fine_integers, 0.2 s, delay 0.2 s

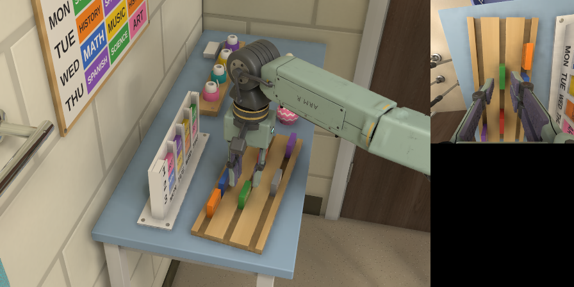R 622 244 77, 0 0 -100, 100 6 0, 29. Base. Camera 393 966 757, 30 -72 -62, -92 -39 1
62247,24383,7705,-21550,-22824,-51,2921,0,0,0

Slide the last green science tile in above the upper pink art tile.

62313,24325,5162,-21545,-22830,-47,20,-4,-3,0
